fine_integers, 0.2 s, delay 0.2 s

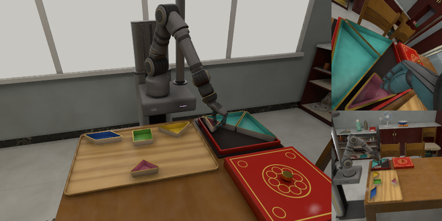R 408 203 838, -6 -9 -99, 75 65 -10, 0, tips 11 34 104, 15 44 104, 6 44 105. Base. Camera 1102 -145 1324, -87 15 -48, 19 98 -4
40772,20319,83849,-12909,-28410,1600,0,1084,3366,10381,1503,4439,10425,613,4422,10492,0,0,0

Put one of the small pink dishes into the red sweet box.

40095,19643,83304,-11491,-27909,-73,50,1284,5966,9081,1712,3220,9830,437,3047,9603,14,2,-5
